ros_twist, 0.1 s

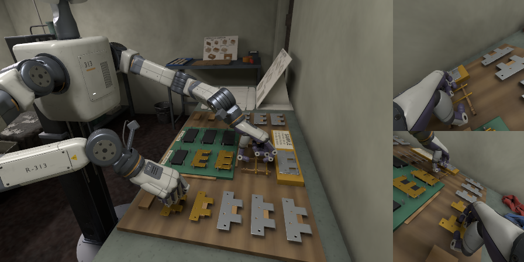R 476 -296 886, -1 25 -97, 100 5 0, 13, tips 17 27 107, 17 67 108, 6 43 74, -10 40 66, -21 39 59. L 701 -115 886, 8 -25 -97, -99 6 -9, 25, tips 16 -19 107, 16 -74 108, 6 -43 74, -10 -41 66, -22 -40 60. Base. Camera 669 -704 1296, -23 86 -45, 97 22 -6

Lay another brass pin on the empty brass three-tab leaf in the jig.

right_twist: {linear: {x: 0.000, y: 0.000, z: 0.000}, angular: {x: 0.00, y: 0.00, z: 0.00}}
right_gripper: {position: 0.013}
right_thumb: {thumb_x: 0.000, thumb_y: 0.000, thumb_z: 0.000}
right_index: {index_x: 0.000, index_y: 0.000, index_z: 0.000}
right_middle: {middle_x: 0.000, middle_y: 0.000, middle_z: 0.000}
right_ring: {ring_x: 0.000, ring_y: 0.000, ring_z: 0.000}
right_little: {little_x: 0.000, little_y: 0.000, little_z: 0.000}
left_twist: {linear: {x: 0.006, y: -0.001, z: -0.017}, angular: {x: 0.00, y: 0.00, z: 0.00}}
left_gripper: {position: 0.010}
left_thumb: {thumb_x: 0.003, thumb_y: -0.035, thumb_z: -0.010}
left_index: {index_x: -0.001, index_y: 0.057, index_z: 0.005}
left_middle: {middle_x: 0.000, middle_y: 0.000, middle_z: 0.000}
left_ring: {ring_x: 0.000, ring_y: 0.000, ring_z: 0.000}
left_little: {little_x: 0.000, little_y: 0.000, little_z: 0.000}
cmd_vel: {linear: {x: 0.000, y: 0.000}, angular: {z: 0.00}}
